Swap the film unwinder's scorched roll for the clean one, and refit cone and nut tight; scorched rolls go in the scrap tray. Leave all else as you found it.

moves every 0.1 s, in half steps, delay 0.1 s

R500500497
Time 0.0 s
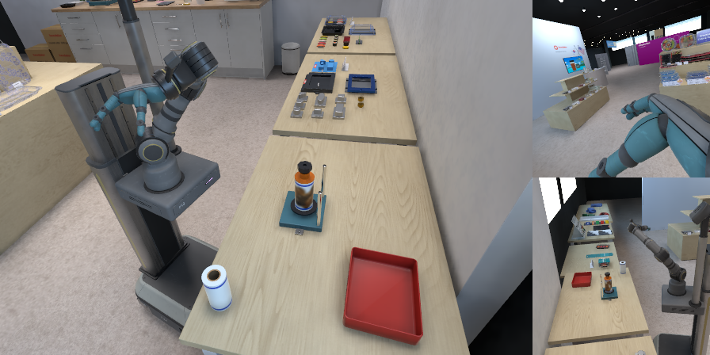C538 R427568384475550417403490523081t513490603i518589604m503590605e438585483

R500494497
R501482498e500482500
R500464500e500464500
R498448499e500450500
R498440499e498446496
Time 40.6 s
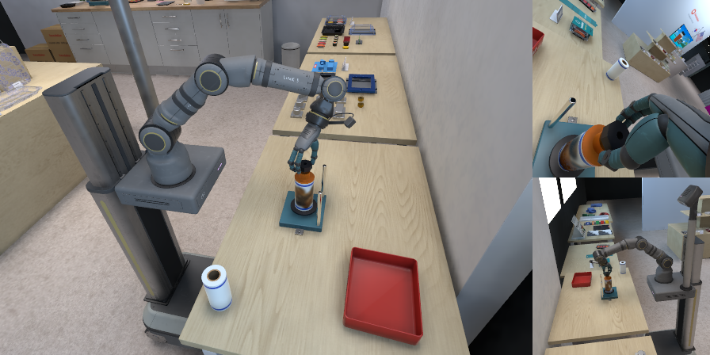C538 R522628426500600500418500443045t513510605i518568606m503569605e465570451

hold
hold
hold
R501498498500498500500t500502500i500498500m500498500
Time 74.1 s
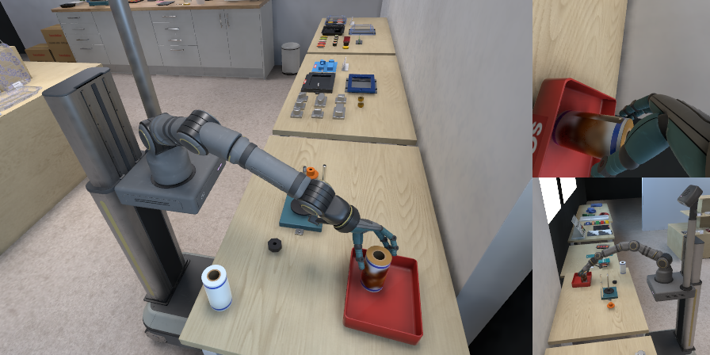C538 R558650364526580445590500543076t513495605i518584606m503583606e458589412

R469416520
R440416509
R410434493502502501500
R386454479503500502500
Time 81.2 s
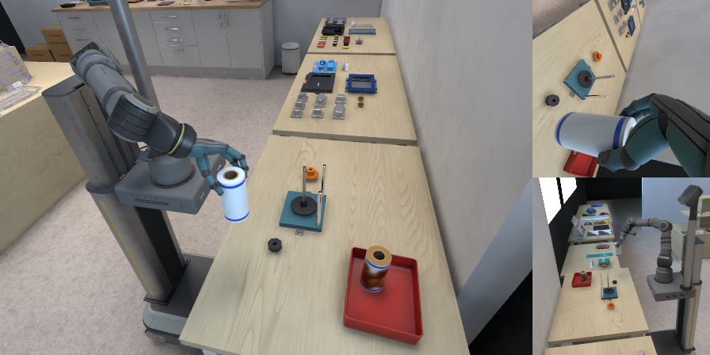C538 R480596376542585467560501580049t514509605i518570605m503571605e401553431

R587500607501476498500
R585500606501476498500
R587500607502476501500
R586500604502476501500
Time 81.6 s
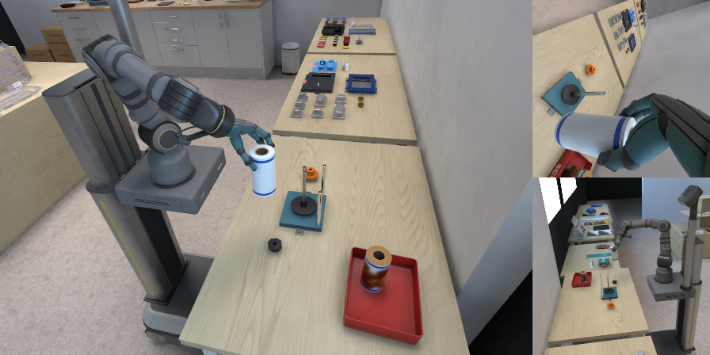C538 R495596395546585474548501588049t513509605i518570605m503571605e407550436

R586500604502476501500
R584500603501476498500
R579502597500478500500
R571506586500480500500
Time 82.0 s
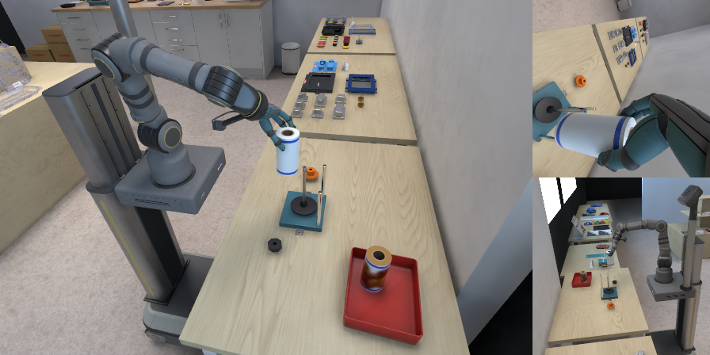C538 R510596413549585482534500594049t513509605i518570605m503571605e413550436

R558516570500484500500
R545524554503488500500
R526530533501492498500
R513528516
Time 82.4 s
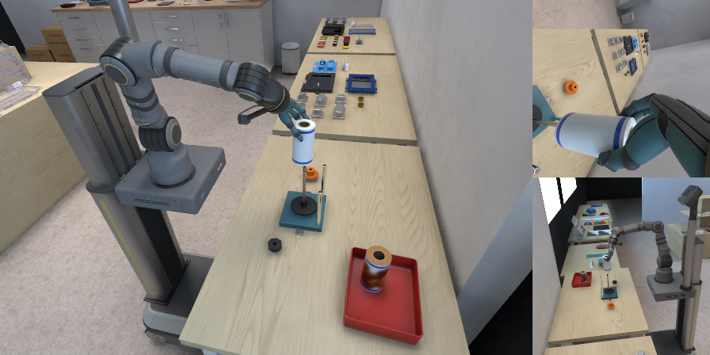C538 R520600426550586487525500597049t513509605i518570605m503571605e419552432

R504518505500498500500
hold
hold
hold
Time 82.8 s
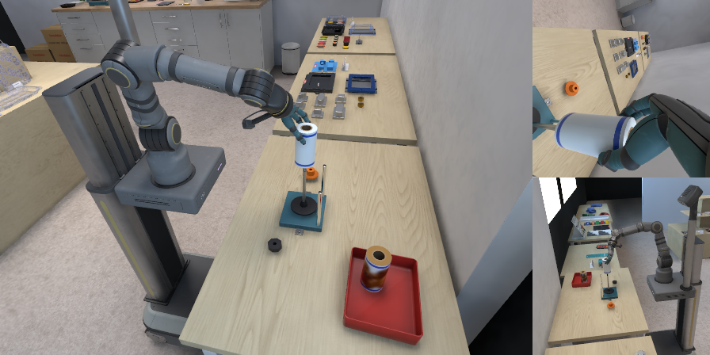C538 R521603427550586488524500597049t513509605i518570605m503571605e420553430

hold
hold
R500510500500500497500
R500522500498500496500
R500534500498500496500
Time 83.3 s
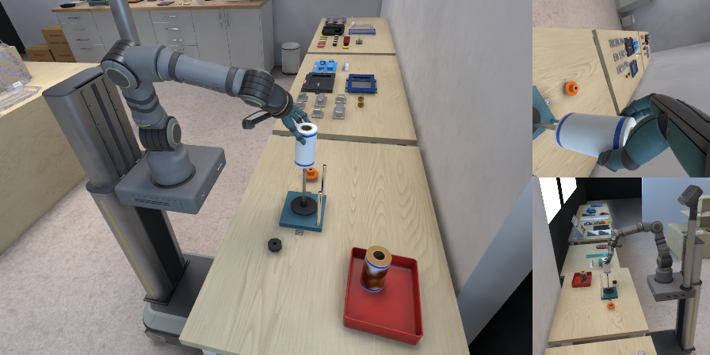C538 R521603427551585488524500597049t513509605i518570605m503571605e420553429

R500540500
R500554500
R500568500
R498584499
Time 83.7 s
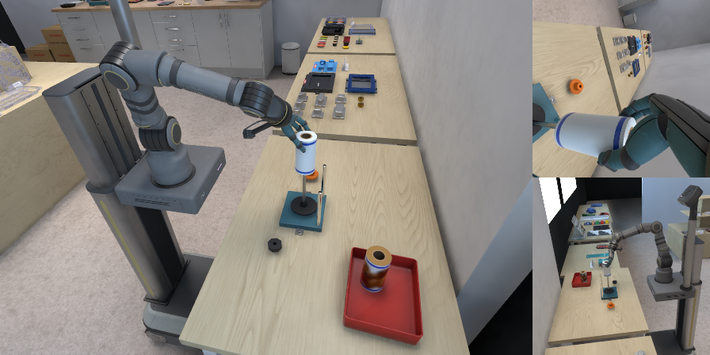C538 R521610427552584487524500597049t513509605i518570605m503571605e419554427

R498592499
R498594499
R500590500
R500580500
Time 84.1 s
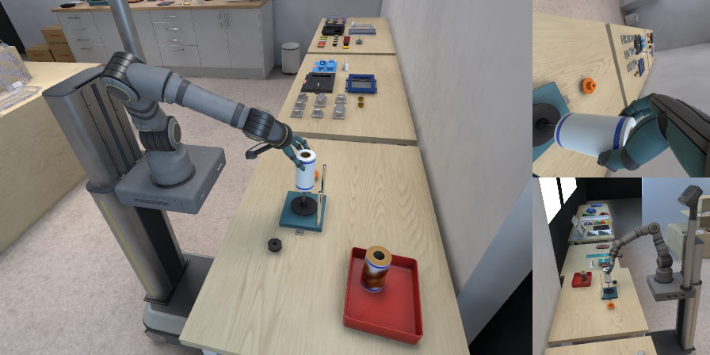C538 R521626427552584487524500597049t513509605i518570605m503571605e421558420

R500568500
R500554500
R500542500
R498532499
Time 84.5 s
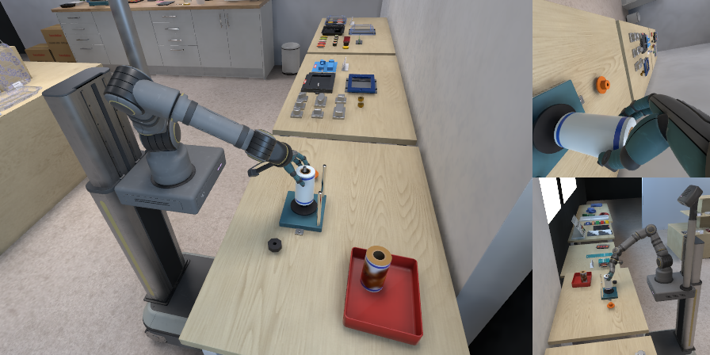C538 R521639427552584487524500597049t513509605i518570605m503571605e424563414

R498524499
R500514500
R500504500
hold
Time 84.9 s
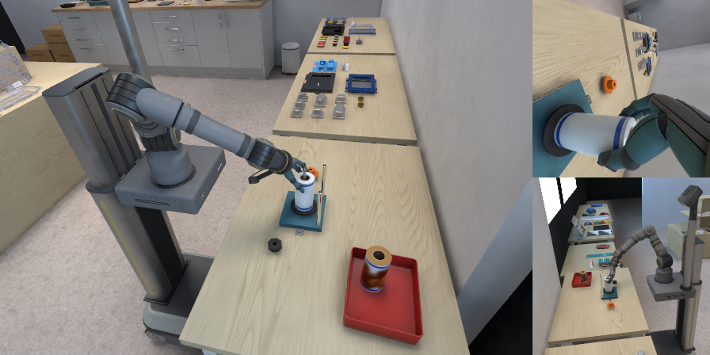C538 R521644427552584487524500597049t513509605i518570605m503571605e425565412

hold
Rt501520497i500487499m500493499
Rt500507500i500495500m500498500
R503500500500498500500t500499500i500501500m500501500
Rt500499500i500501500
Rt500499500i500502500m500502500
R500500500t500498500i500502500m500503500
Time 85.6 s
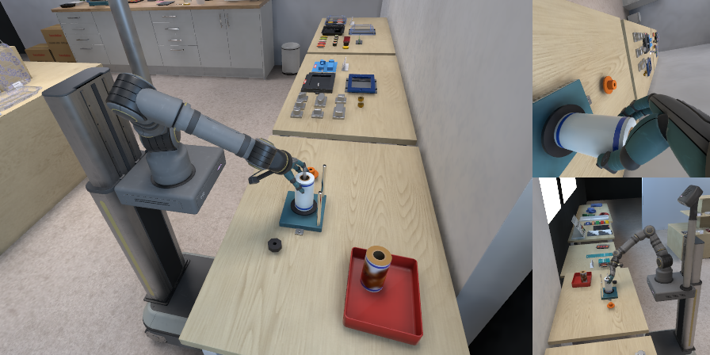C538 R521644427552584487523500597052t513507605i518571605m503572605e425565411

R500500500500498500500t500494500i500506500m500506500
R497496500t500491500i500509500m500508500
R489484502t500493500i500506500m500505500
R474468506500502500500
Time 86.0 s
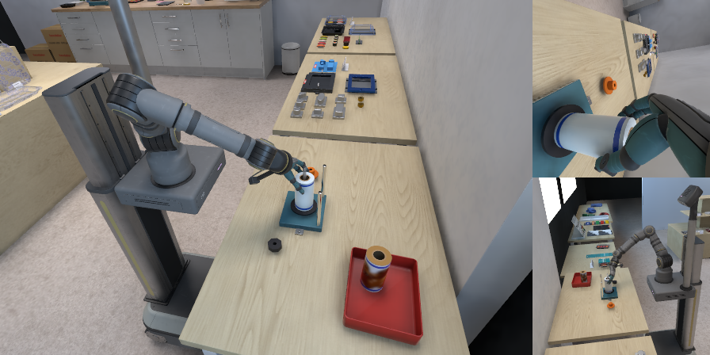C538 R521644427552584488522500597063t513502605i518577605m503578606e425565411

R457446516502508504500t500500499e455452554
R447430531506514509500t500501500e450438579
R467436558512522518500
R499454585514528525500
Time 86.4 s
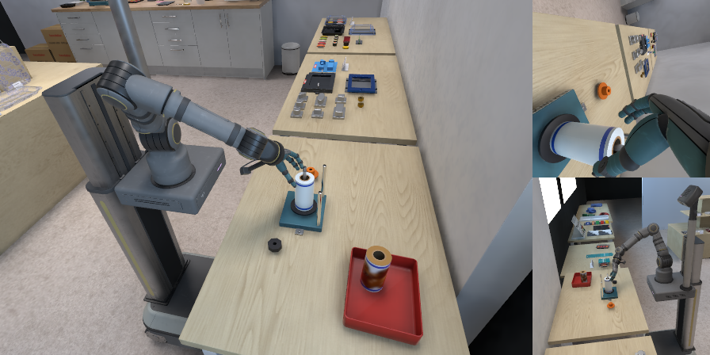C538 R515636429550585487526500597068t513499604i518579605m503580606e418558419

R538478607515530527500
R559494614516528526500
R570510617516528526500
R571524611517530524500
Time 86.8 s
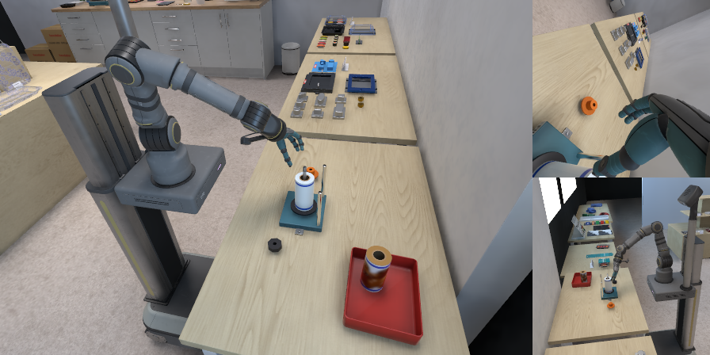C538 R517631446534593487542497591068t513499605i518579605m503580606e423552432

R567546600516532526500
R557566586516532526500
R543584564516530526500
R531592543516528523500
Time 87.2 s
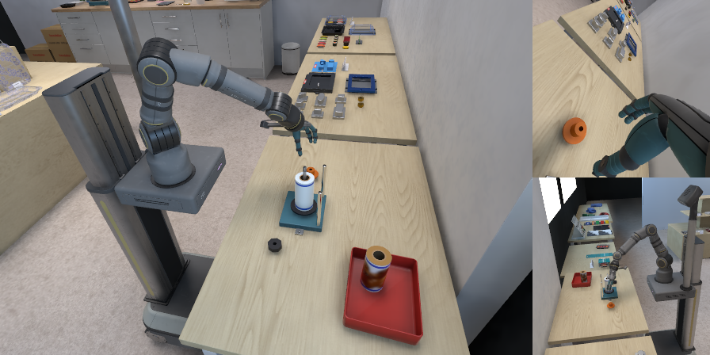C538 R528637465517598492559497581068t513499605i518579605m503580606e439555435

R518588523513524519500
R510576510509518516500
R505558503505512511500
R500542500504508508500
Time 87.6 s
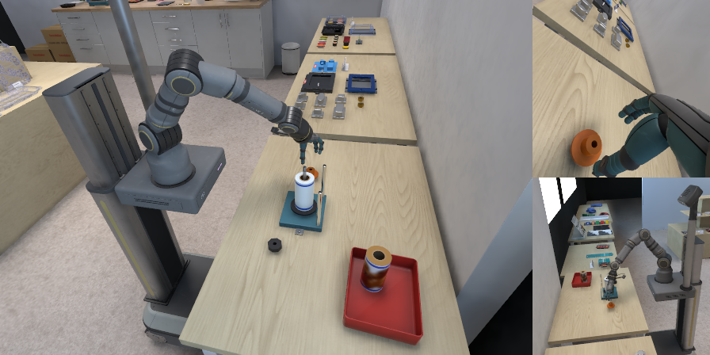C538 R532653471503600498571499571068t513499605i518579605m503580606e451562435

R500524500
R500510497
hold
hold
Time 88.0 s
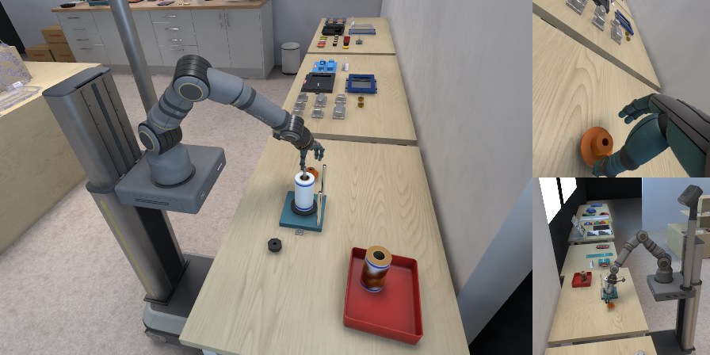C538 R532658471500600500573500568068t513499605i518579605m503580606e454565434

hold
R500510500t500502500i500497500m500498500
R500522500t500507500i500492500m500492500
R501536498t500511500i500488500m500488500
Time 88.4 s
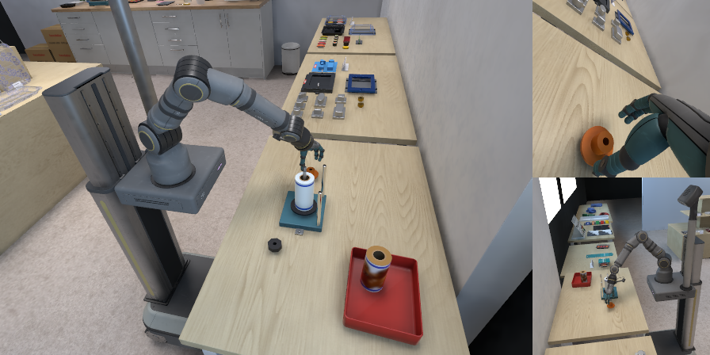C538 R532659471500600500573500568066t513500605i518578605m503579606e455565434

R501538498t500511500i500489500m500488500
R501534498t500508500i500495500m500495500
R500524500t500503500i500497500m500496500
R500514500t500499500i500499500m500499500
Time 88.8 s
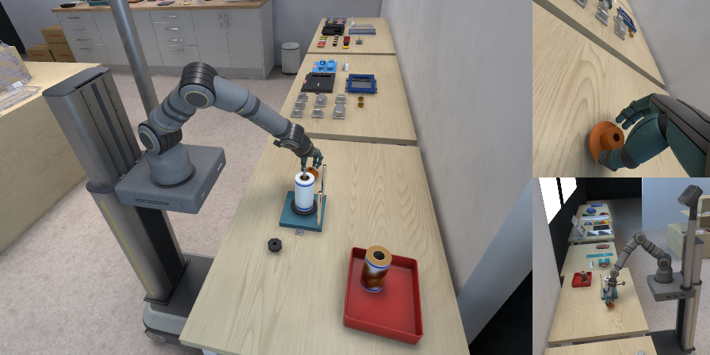C538 R532666471500600500573500568044t513511605i518567605m503568606e458568432

R498506499t500505499i500495499m500496499
Rt500501500i500499500m500499500
Rt500506499i500496499m500497499
Rt500499500i500502500m500501500
Rt500502500i500498500m500497500
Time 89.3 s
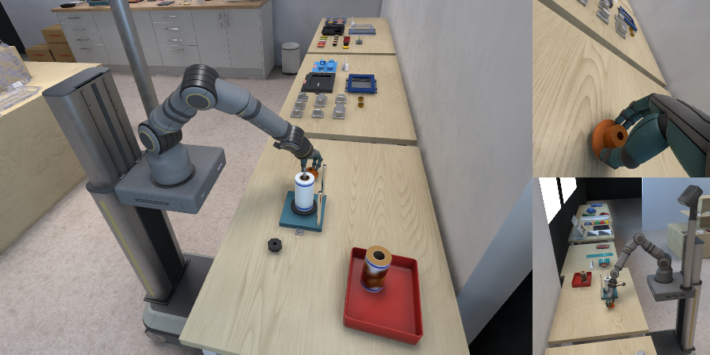C538 R532667471500600500573500568037t513514604i518564605m503565605e458569432

Rt500504500i500496500m500496500
Ri500496500
Rt500504500i500496500m500495500
Rt500504500i500496500m500495500
hold
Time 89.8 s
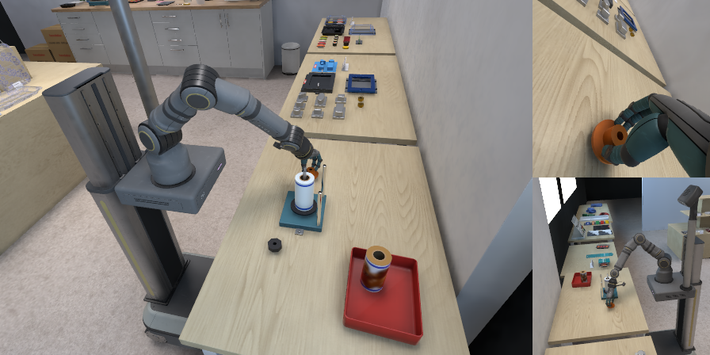C538 R532667471500600500573500568030t513518604i518560605m503560605e458569432

Rt500504500i500497500m500495500
Rt500499500i500497500m500501500
Ri500499501m500501500
Rt500510498i500496499m501497499
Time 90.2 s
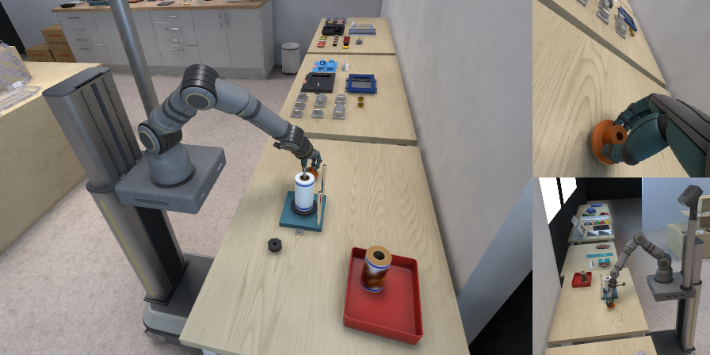C538 R532667471500600500573500568025t513519605i518557605m503557606e458569432

Rt502521494i499490497m501493498
Rt501517495i499492497m500494498
Rt501517495i499491497m500493498
Rt501517495i500489497
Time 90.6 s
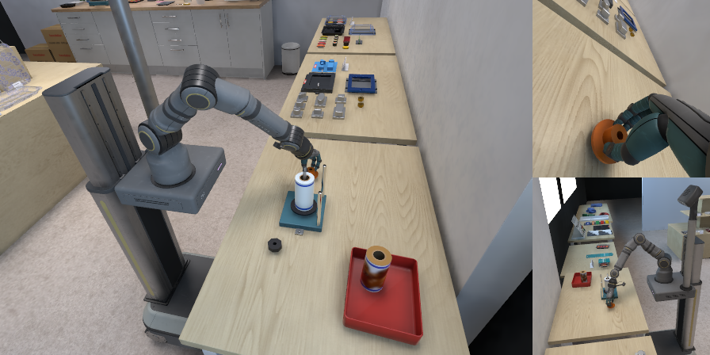C538 R532667471500600500573500568023t513522604i518557605m504557605e458569432

hold
hold
R501482498
R501460498
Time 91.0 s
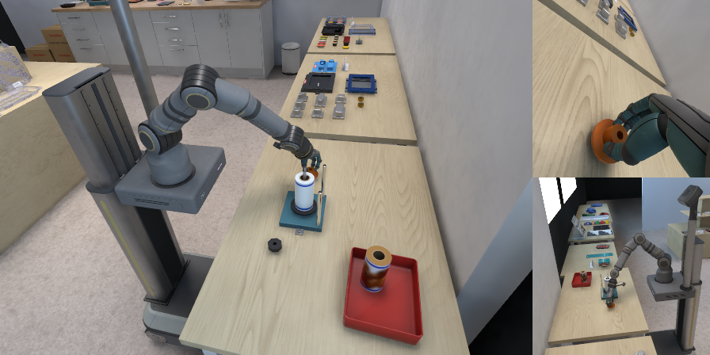C538 R532667471500600500573500568022t513522604i518556605m503557605e458569432

R500426500
R498400499
R498380499
R500370497
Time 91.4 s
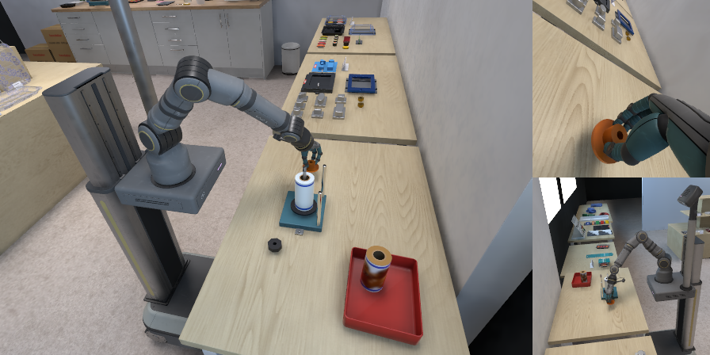C538 R532656471500600500573500568022t513522604i518556605m503557605e454564434

R499366492t502519494i499488496m500492497
R497366483t503522493i499486495
R492372463t503524491i499484494m501491496
R487384442500498500500
